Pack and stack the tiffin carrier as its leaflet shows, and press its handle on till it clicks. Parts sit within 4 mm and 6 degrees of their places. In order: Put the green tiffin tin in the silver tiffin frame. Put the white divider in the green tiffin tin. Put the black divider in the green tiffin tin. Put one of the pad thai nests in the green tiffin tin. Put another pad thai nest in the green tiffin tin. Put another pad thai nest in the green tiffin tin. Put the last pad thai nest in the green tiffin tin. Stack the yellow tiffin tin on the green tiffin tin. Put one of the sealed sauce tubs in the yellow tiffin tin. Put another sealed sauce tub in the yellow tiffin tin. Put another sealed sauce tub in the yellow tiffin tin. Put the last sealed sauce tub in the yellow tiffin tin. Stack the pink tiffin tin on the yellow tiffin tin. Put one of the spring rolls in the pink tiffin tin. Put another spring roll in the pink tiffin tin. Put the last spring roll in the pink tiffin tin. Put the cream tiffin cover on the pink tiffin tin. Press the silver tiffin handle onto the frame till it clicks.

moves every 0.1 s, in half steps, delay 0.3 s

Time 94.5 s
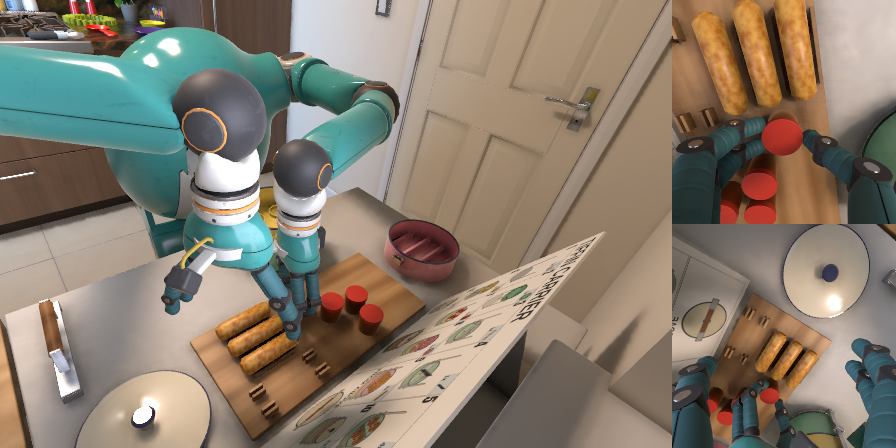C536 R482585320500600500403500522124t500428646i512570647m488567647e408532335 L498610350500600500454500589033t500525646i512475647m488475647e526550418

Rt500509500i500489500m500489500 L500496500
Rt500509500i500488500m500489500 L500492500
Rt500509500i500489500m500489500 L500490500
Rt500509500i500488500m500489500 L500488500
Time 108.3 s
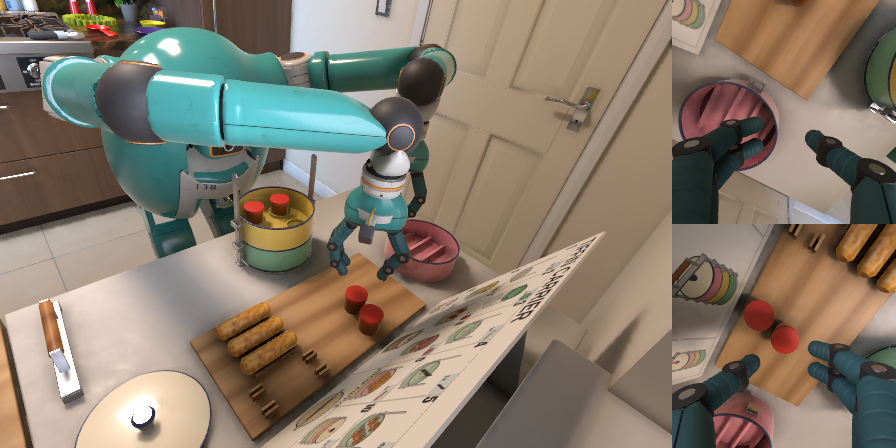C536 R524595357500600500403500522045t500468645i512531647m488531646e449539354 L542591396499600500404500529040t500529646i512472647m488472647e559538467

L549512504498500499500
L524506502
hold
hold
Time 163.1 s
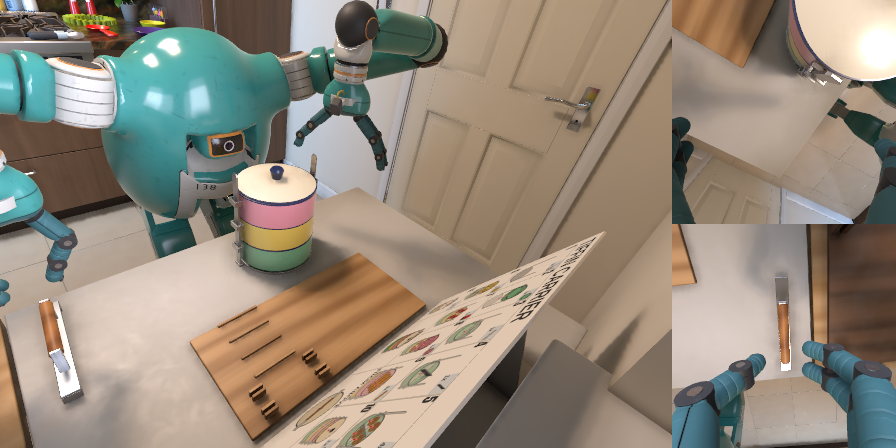C536 R418587327500600500423500436035t500473646i512526647m488525647e347535348 L512576418500600499406500533126t500591635i512410636m488409636e558528476

R500518500t500501500
R500538500
R500554500i500499500
R500564500
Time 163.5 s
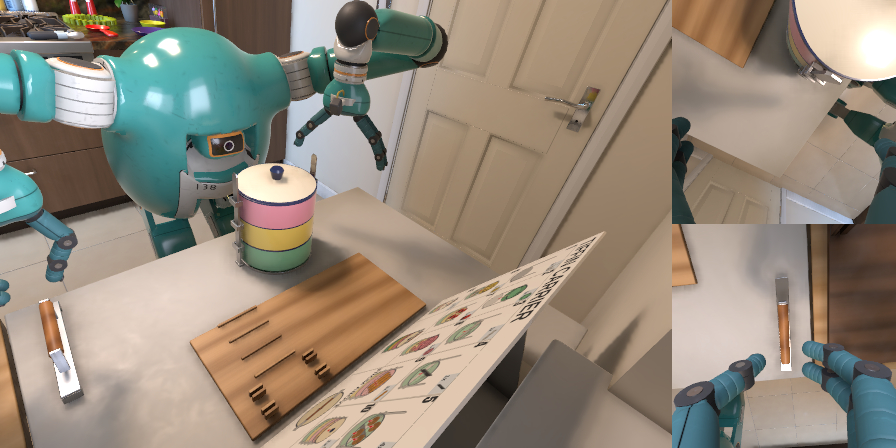C536 R418587327500600500423500436034t500474646i512525647m488525647e347535348 L512576418500600499406500533126t500591635i512410636m488409636e558528476

R500566500
R500562500
R500558500
R500552500
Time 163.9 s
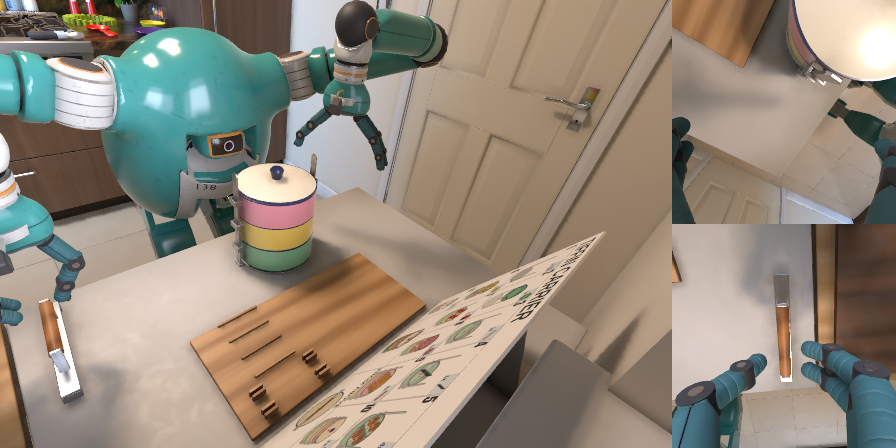C536 R418597327500600500423500436033t500475646i512524647m488524647e347536348 L512576418500600499406500533126t500591635i512410636m488409636e558528476

R500542500
R500530500
R500514500
hold
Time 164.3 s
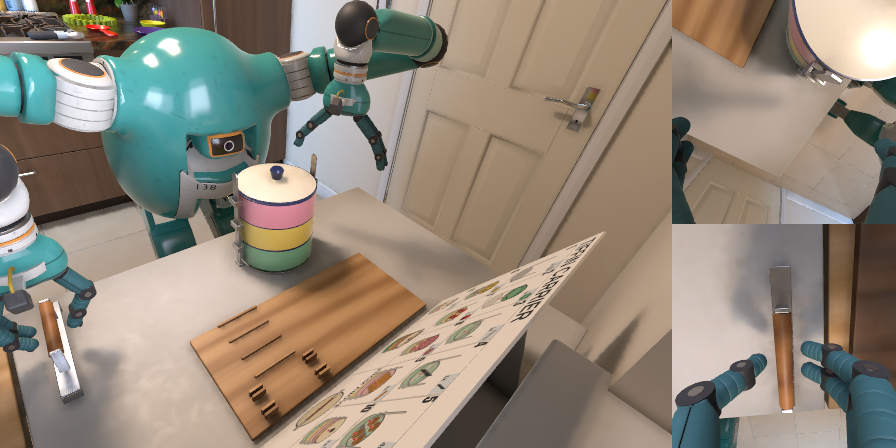C536 R418610327500600500423500436032t500475646i512524647m488524647e347538347 L512576418500600499406500533126t500591635i512410636m488409636e558528476

R500500500
hold
Rt500505500i500496500m500496500
R497502500t500506500i500495500m500495500
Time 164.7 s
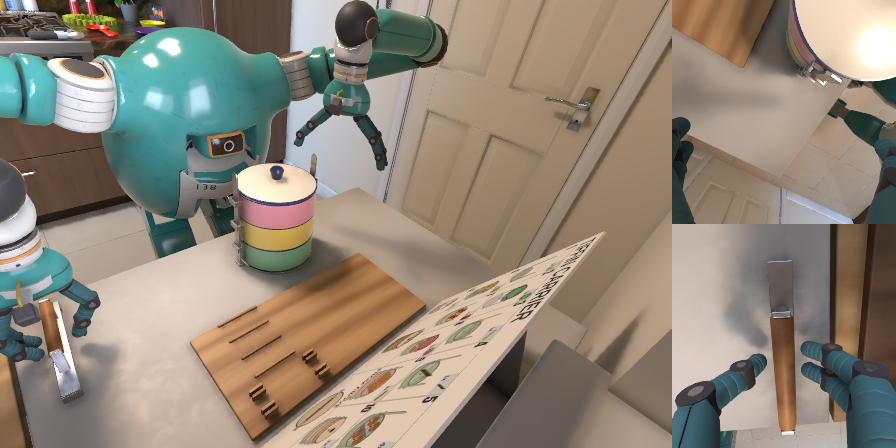C536 R418614327500600500423500436032t500475646i512524647m488524647e348539346 L512576418500600499406500533126t500591635i512410636m488409636e558528476

Rt500506500i500495500m500495500
R497502500t500506500i500495500m500495500
Rt500506500i500495500m500495500
Rt500506500i500495500m500495500
Rt500506500i500495500m500495500
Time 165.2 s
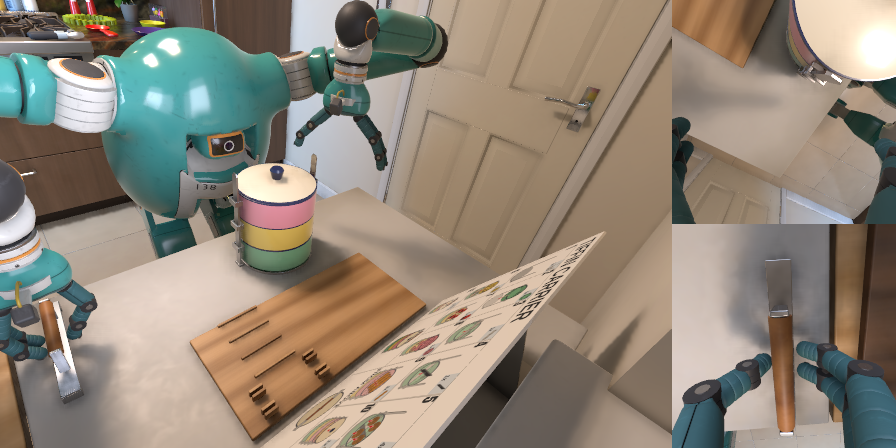C536 R418614327500600500423500436022t500481646i512519647m488520647e348539347 L512576418500600499406500533126t500591635i512410636m488409636e558528476

Rt500501500i500495500m500495500
Ri500495500m500494500
Ri500494499m500494499
Ri500494499m500493499
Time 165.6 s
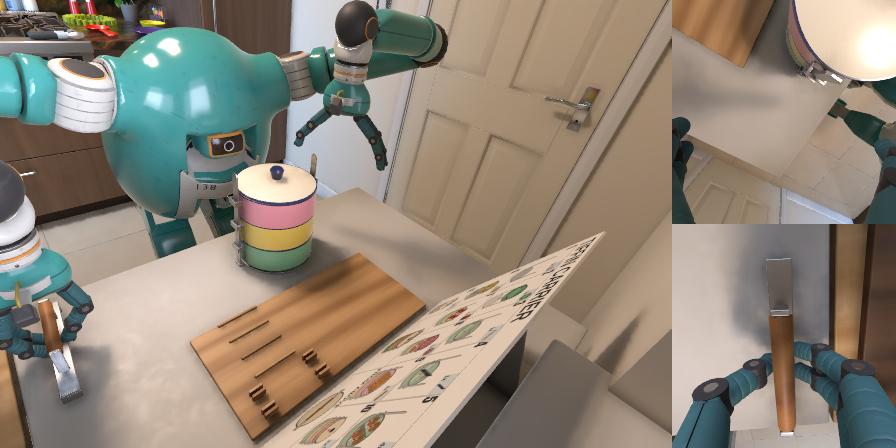C536 R418614327500600500423500436010t500487646i512514647m488514647e348539347 L512576418500600499406500533126t500591635i512410636m488409636e558528476

Ri500494499m500494499
Ri500499500m500494500
R502498501t500514494i500491496m500491496
R502496501t500526486i500482490m500482490
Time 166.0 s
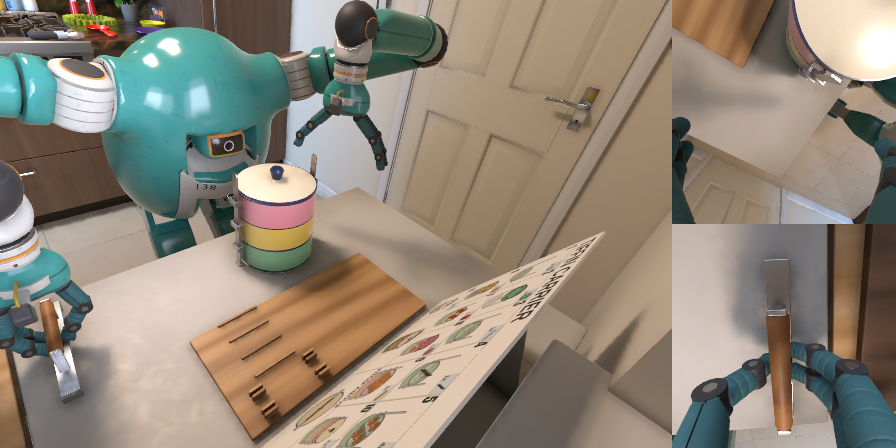C536 R418614327500600500423500436007t500485646i512510647m488509647e347539347 L512576418500600499406500533126t500591635i512410636m488409636e558528476

R500492500t500533479i500476486m500476485
R500488500500502500500t500533479
R502476501500506500500
R506464505500512500500
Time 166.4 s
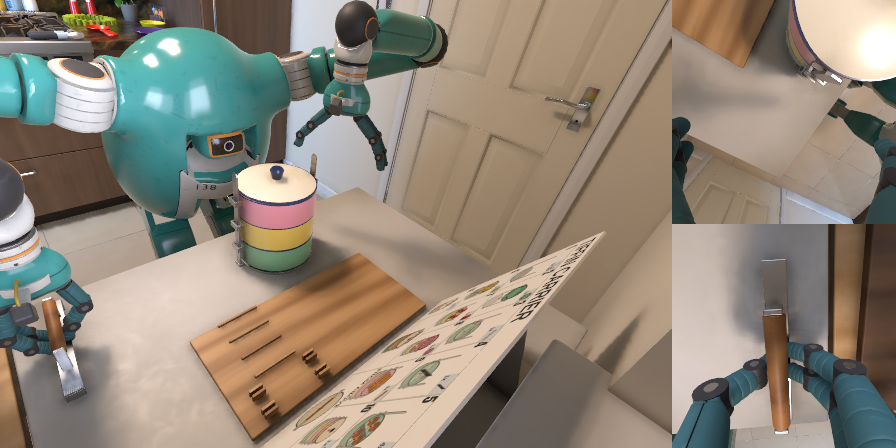C536 R418614327500600500423500436004t500487646i512508646m488508647e347539347 L512576418500600500406500533126t500591635i512410636m488409636e558528476

R514444512500522500500
R522430521500530500500
R531426531500532500500
R540428539500534500500
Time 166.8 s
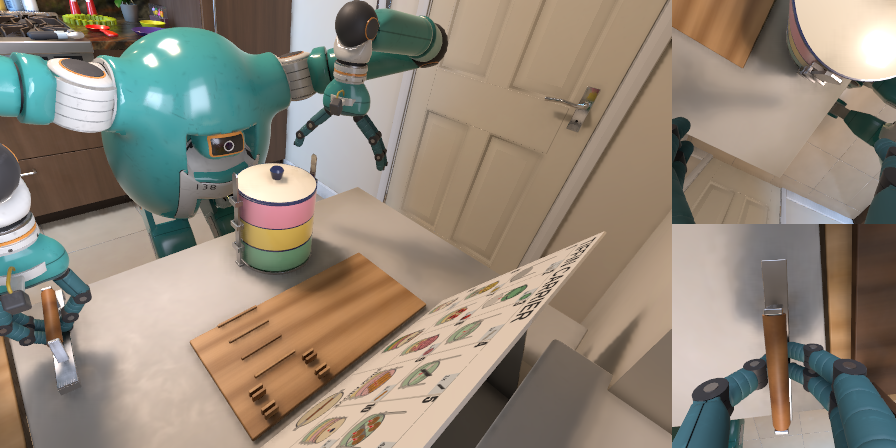C536 R418608328500600500419500442004t500487646i512508646m488508647e347538347 L512576418500600499406500533126t500591635i512410636m488409636e558528476

R545430543500536500500e534486482
R547434547501536498500e542482481
R550438550501536498500e549480479
R551442551502536501500e556480477
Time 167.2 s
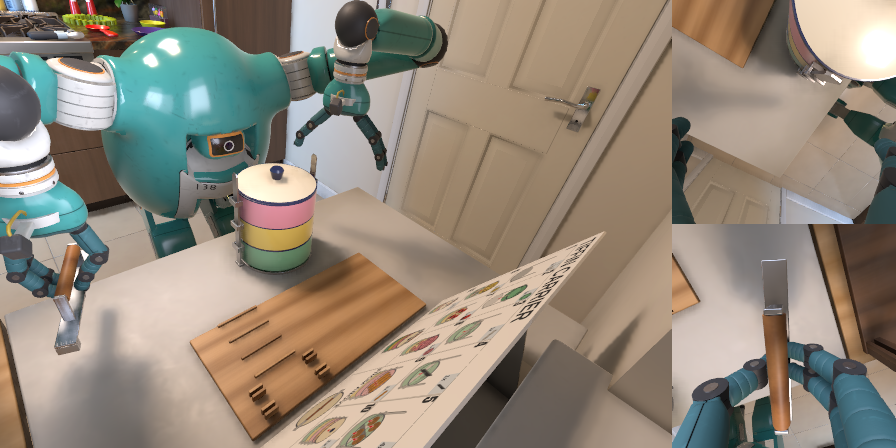C536 R425592335500600500407500463004t500487646i512508646m488508647e350536345 L512576418500600500406500533126t500591635i512410636m488409636e558528476

R553444552502536501500e562476479 Le497494500
R554446554501536498500
R556448555501536498500
R556454558502536501500
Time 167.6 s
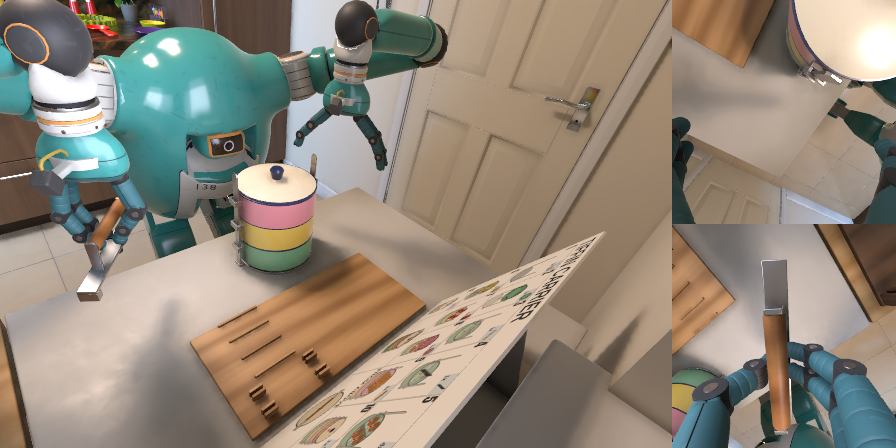C536 R436579345500600500401500489004t500487646i512508646m488508647e360532341 L512576418500600500406500533126t500591635i512410636m488409636e558528476

R559458560500536500500
R561460562501536498500e575464501
R561466562501536498500e574460508
R563472561500536500500e578460513
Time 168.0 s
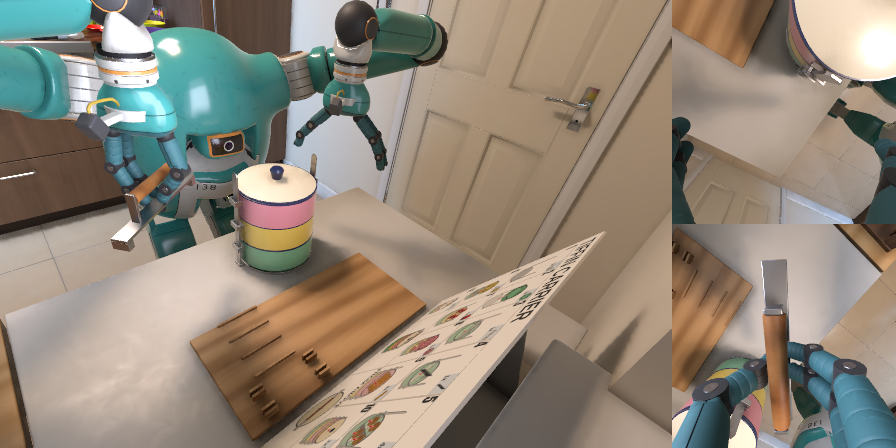C536 R446569356500600500401500512004t500487646i512508646m488508647e375527338 L512576418500600500406500533126t500591635i512410636m488409636e557527477

R564478564500536500500
R565484565501536498500
R565490565501536498500
R564496564501536498500
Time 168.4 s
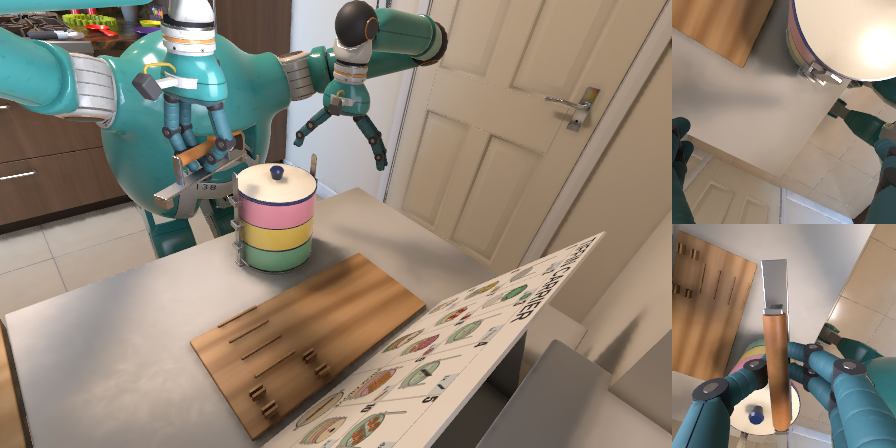C536 R461561371500600499409500541004t500487646i512508646m488508647e392518339 L512576418500600500406500533126t500591635i512410636m488409636e557527477

R561500562501534498500
R556504558500532500500e564476536
R544504545500524500500
R528504529501516498500
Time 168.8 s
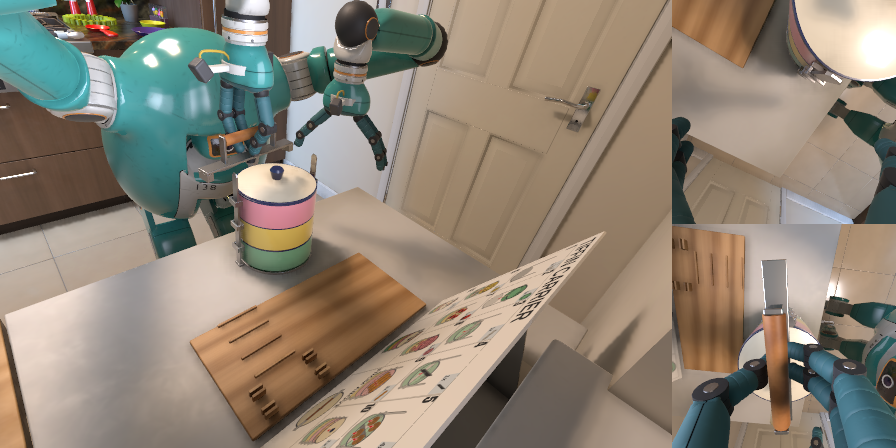C536 R475560385500600500423500564004t500487646i512508646m488508647e410512344 L512576418500600500406500533126t500591635i512410636m488409636e557527477

R512502513501508498500
R503500503
hold
R500500500
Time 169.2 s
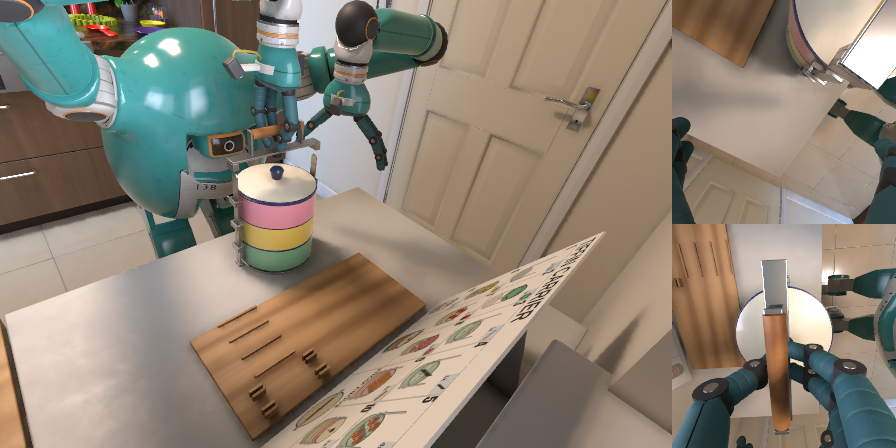C536 R482561393500600500434500575004t500487646i512508646m488508647e421509351 L513576418500600499406500533126t500591635i512410636m488409636e557527477

hold
R500508503499500502500
R500514506497498503500
R500516506
R502512504
R502510501
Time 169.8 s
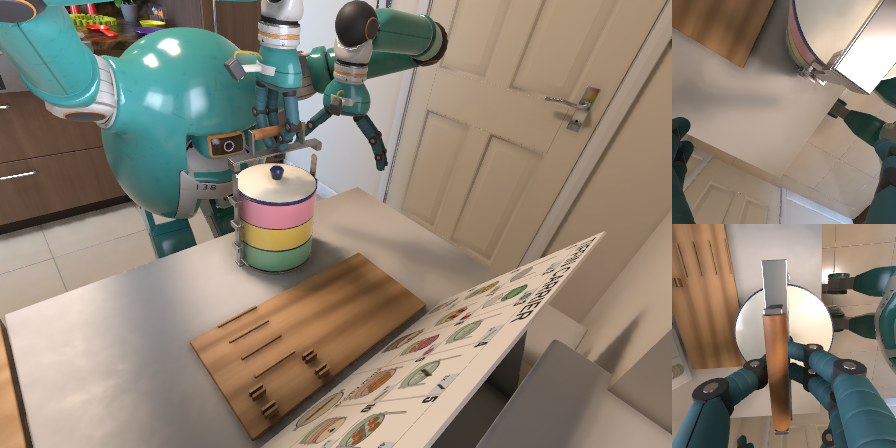C536 R483561394500600500434500575004t500487646i512508646m488508647e422509351 L512576418500600499406500533126t500591635i512410636m488409636e557527477

R500510500
hold
hold
hold
